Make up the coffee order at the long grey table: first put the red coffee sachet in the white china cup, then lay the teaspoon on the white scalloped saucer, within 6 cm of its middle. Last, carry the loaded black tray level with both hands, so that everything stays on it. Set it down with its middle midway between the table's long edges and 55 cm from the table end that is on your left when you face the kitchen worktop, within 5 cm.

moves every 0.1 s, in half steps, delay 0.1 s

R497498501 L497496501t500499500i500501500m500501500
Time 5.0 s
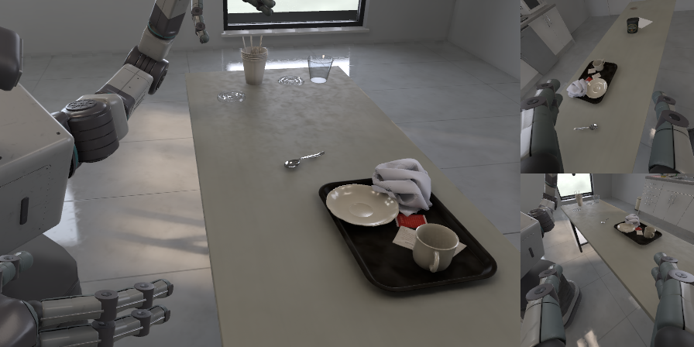C532 R462574325534542584593496465126t500425646i512574647m488574647e374616278 L488554477559554440421525445126t500575645i512426647m488426647e423604548

L508504495503500499500t500494500i500506500m500506500
L524514489509502501500t500488500i500512500m500512500
L542526482513504501500t500488500i500512500m500512500
L556534476518504502500t500490500i500511500m500511500
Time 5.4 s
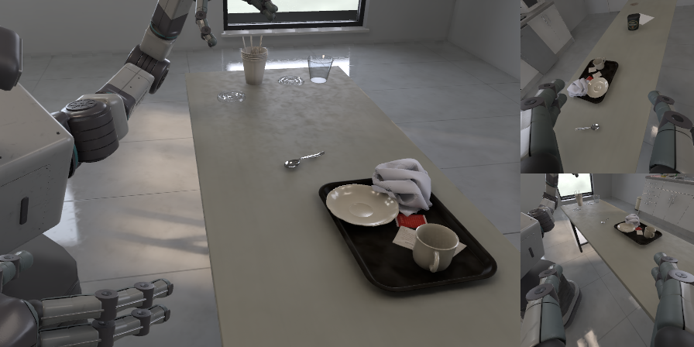C532 R462574325533542584593496465126t500425646i512574647m488574647e374616278 L492556476558557442420527446115t500567646i512435647m488435647e424603547

L565540473519504503500t500493500i500511500m500511500
R496496500 L573546471522504502500t500495500i500511500m500511500
L579550470524504504500t500495500i500511500m500511500
L577550469524504504500t500494500i500511500m500511500
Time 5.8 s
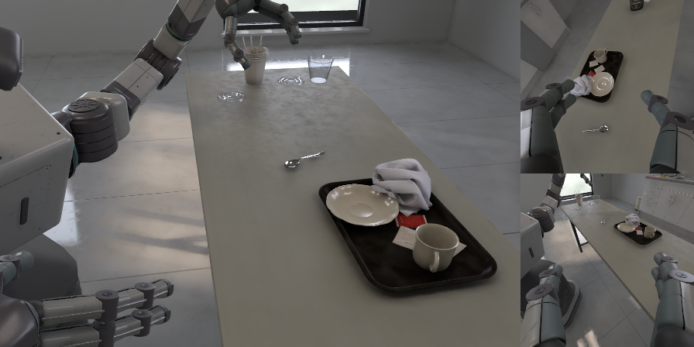C532 R462574325533542584593497465126t500425646i512574647m488574647e374616278 L509567470555567450417533454091t500557646i512449647m488449647e435598545

L578550467525506502500t500493500i500511500m500511500
L580550468525506502500t500492500i500511500m500511500e585496467
L577548469524504504500t500491500i500512500m500512500
L578548467524504504500t500491500i500512500m500512500
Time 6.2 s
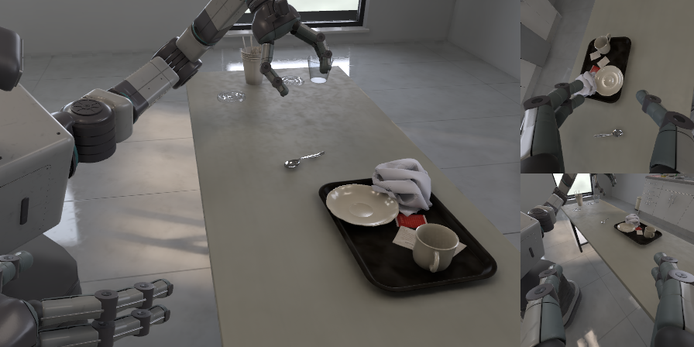C532 R462574325533542584593496465126t500425646i512574647m488574647e374616278 L524577464551575459415538463072t500550646i512460647m488460647e446596541

L577550469523504501500t500491500i500512500m500512500
L577550469523506501500t500491500i500512500m500512500
L577550469525506502500t500489500i500511500m500511500
L578550467525504502500t500488500i500506500m500506500
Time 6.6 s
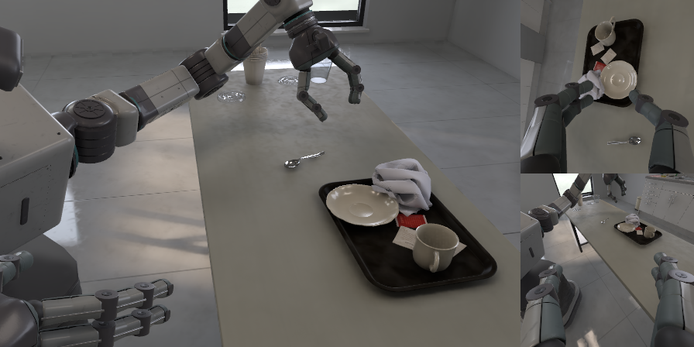C532 R462574325533542584593496465126t500425646i512574647m488574647e374616278 L541588458548583470413541473048t500539646i512474647m488474647e463600532

L578550467525504502500t500487500i500504500m500504500
L578548467525504502500e565520428
L578550467525504502500t500497499i500504499m500504499
L576550471523504501500t500497500i500501500m500501500
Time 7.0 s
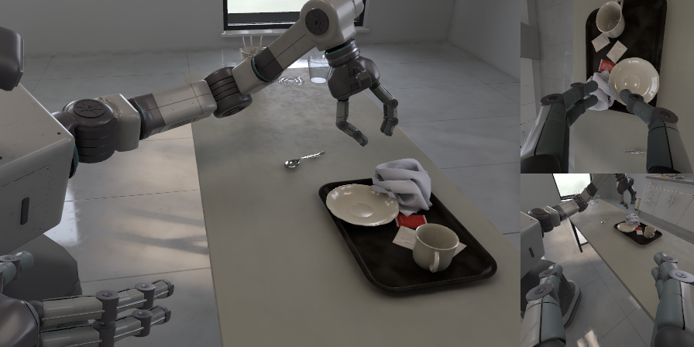C532 R462573325533542584593496465126t500425646i512574647m488574647e374616278 L560601451545588486411543485029t500525646i512480647m488480647e481606514

L570560473521504501500t500497499i500502499m500502499
R498498499 L558564480513504501500t500493498i500503499m500503499
L545562489507502500500t500499500i500499500m500499500
L534556496t500499500
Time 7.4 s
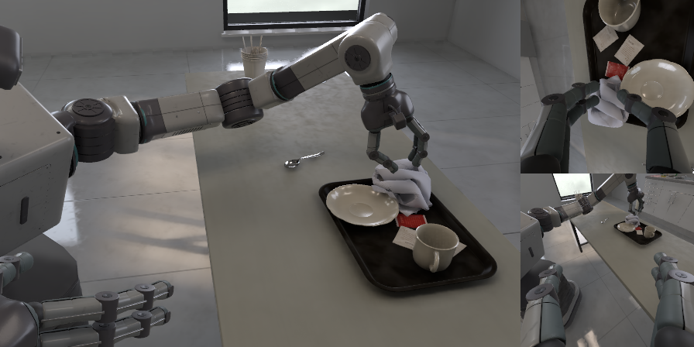C532 R462574325533542584593497465126t500425646i512574647m488574647e374616278 L573615447543590494410542492022t500521645i512482646m488482646e487609506

L523544498
L514532497
L508518498
L503508499
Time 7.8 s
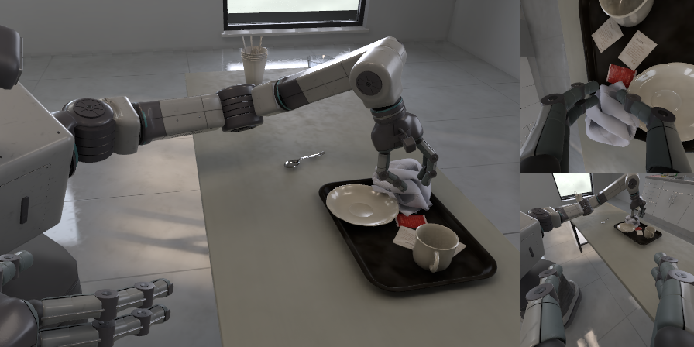C532 R462574325533542584593496465126t500425646i512574647m488574647e374616278 L577623446543590494410543492025t500522645i512480646m488480646e487610505

L500500500
hold
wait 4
L494492498
hold
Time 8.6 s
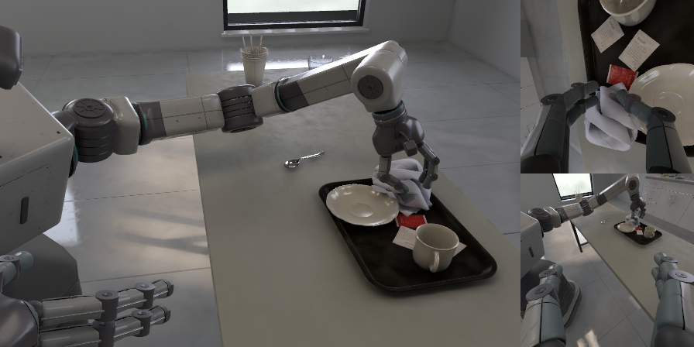C532 R462574325533542584593496465126t500425646i512574647m488574647e374616278 L577624446543590494410543492025t500522645i512480646m488480646e487611505

L496492500
hold
hold
L499504497498498506500i500501500m500501500
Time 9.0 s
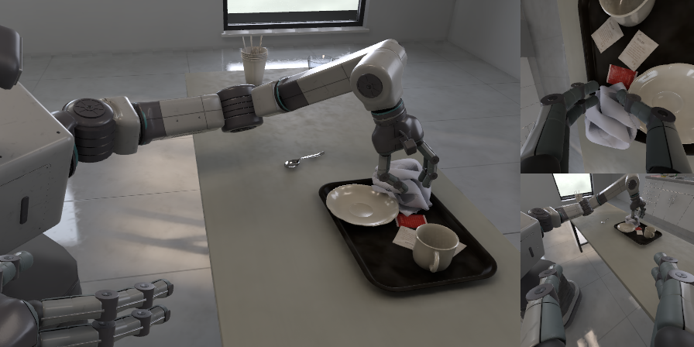C532 R462574325533542584593496465126t500425646i512574647m488574647e374616278 L577623446544590494410543492025t500522645i512480646m488480646e487611505

L504514493497496512500t500499500
L508522491495494518500t500495499i500504499m500504499
L509526489494492520500t500499500i500501500m500501500
L510526488492490523500t500496499i500504499m500504499
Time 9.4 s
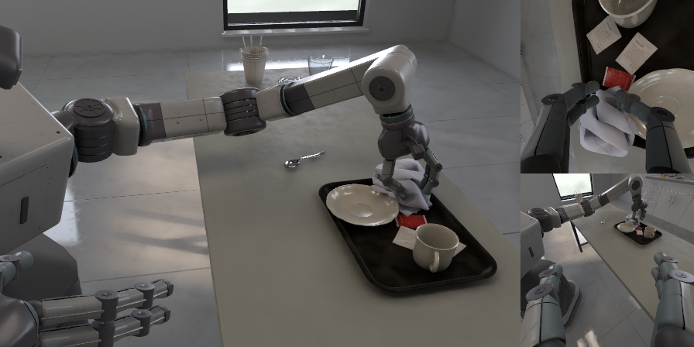C532 R462574325533542584593497465126t500425646i512574647m488574647e374616278 L579628444533594493406532487020t500519645i512482646m488482646e490611500

L509528489492490523500t500501501i500499501m500499501
L509528489493492522500
L508528491494492520500
L506530494496494514500
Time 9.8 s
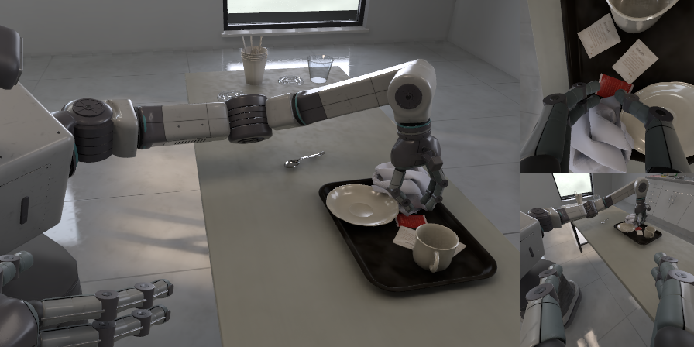C532 R462574325533542584593496465126t500425646i512574647m488574647e374616278 L581634442518598489403515480021t500520646i512482647m488482647e493611491

L502534497499496509500i500499500m500499500
L498530499
L497518498
L497508501
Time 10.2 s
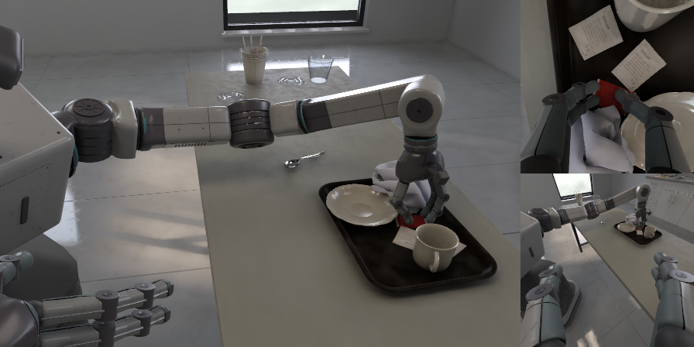C532 R462574325533542584593496465126t500425646i512574647m488574647e374616278 L581641442514598489403511478021t500520645i512481647m488481647e494613489

L497504501
hold
Lt500502501
Lt500499501i500503500m500503500
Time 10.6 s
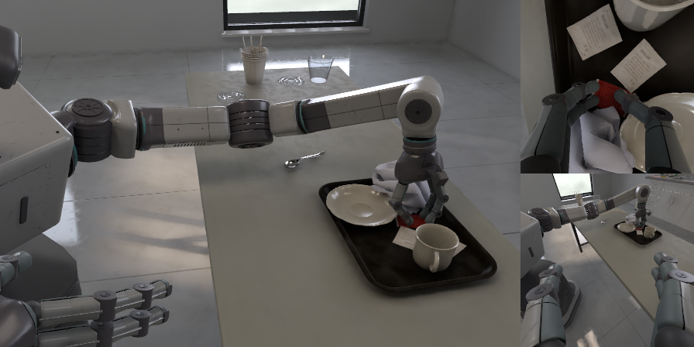C532 R462574325533542584593496465126t500425646i512574647m488574647e374616278 L581641442514598489403511478021t500519645i512481647m488481647e493613490

L499504502t500496501i500506500m500506500
L499506502
Lt500496501i500506500m500506500
Lt500496501i500506500m500506500
Lt500496500i500506499m500506499
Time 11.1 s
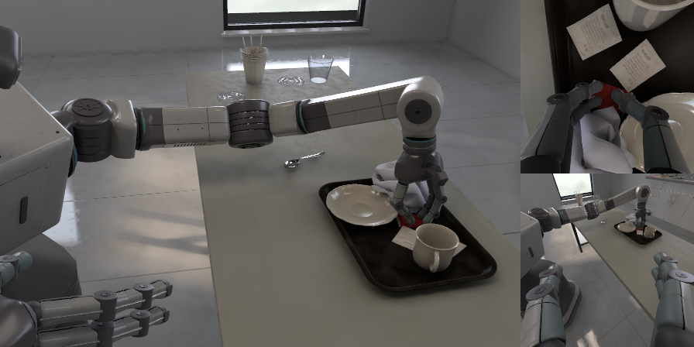C532 R462574325533542584593496465126t500425646i512574647m488574647e374616279 L581641442514598489403511478010t500514645i512487647m488486647e493613490

Lt500495500i500506500m500507499
Lt500495500i500506500m500507499
Lt500495500i500505500m500502499
Lt500495500i500506500m500501499
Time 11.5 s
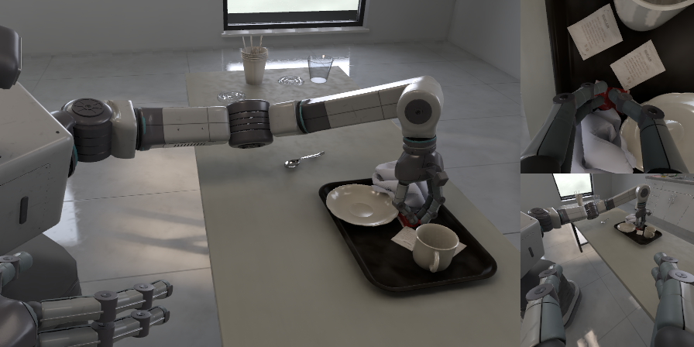C532 R462574325533542584593496465126t500425646i512574647m488574647e374616279 L581641442514598489403511478002t500510646i512493647m488489647e493613490

Li500506499
Lt500490495i500508496m500511496
Lt500481489i500516491m500520492
Lt500474482i500521487m500526488
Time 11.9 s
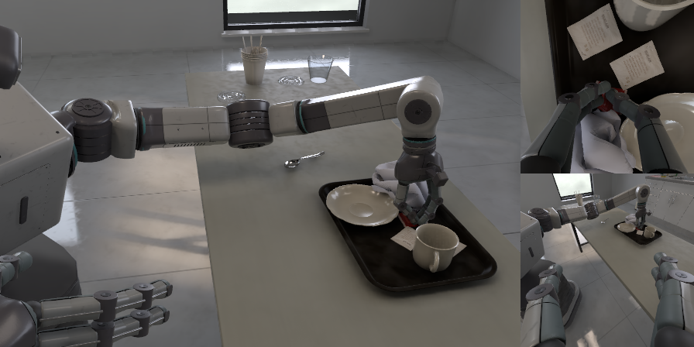C532 R462574325533542584593496465126t500425646i512574647m488574647e374616279 L581641442514598489403511478000t500505645i512498647m488489646e493613490

L497502498m500523489
L497492493t500478485i500515491
L496480488499498497500
L496464488500494493500t500480487
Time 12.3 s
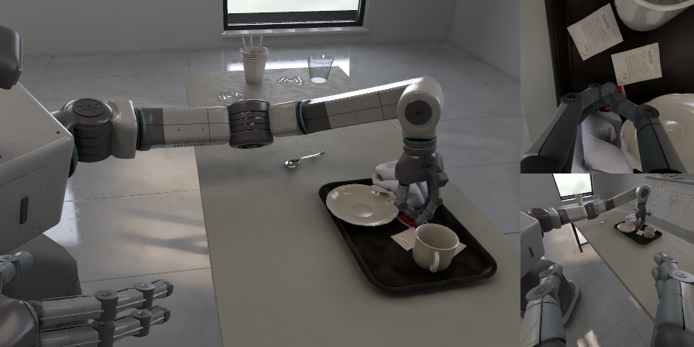C532 R462574325533542584593496465126t500425646i512574647m488574647e374616278 L582641441514598489403511478000t500501642i512503643m488493646e494613489

L495450492499488490500
L495446497501484487500
L494446498501482484500
L494448498501482484500
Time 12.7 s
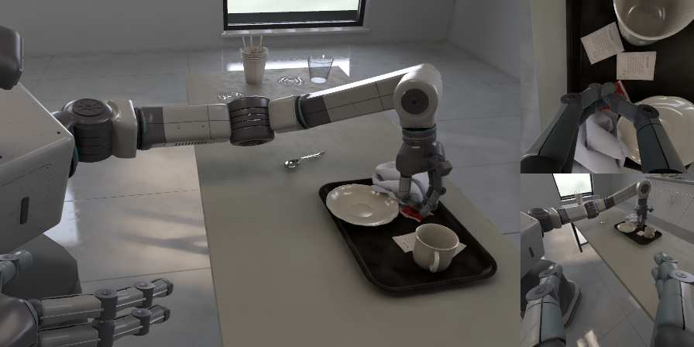C532 R462573325534542584593496465126t500425646i512574647m488574647e374616278 L581633440521597491406518471000t500501642i512503643m488495646e494611490

L494450501500482486500
L496460500500486488500
L497472501501490491500
L498482499500494496500
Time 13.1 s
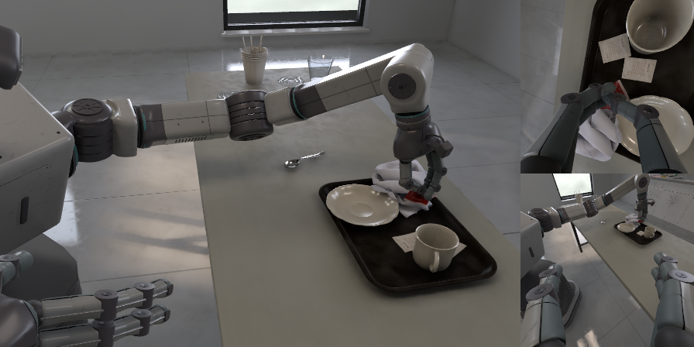C532 R462573325533542584593496465126t500425646i512574647m488574647e374616278 L581623440533594495413528459000t500501642i512503643m488495646e493609493

L498488499501496498500
hold
hold
L496498500
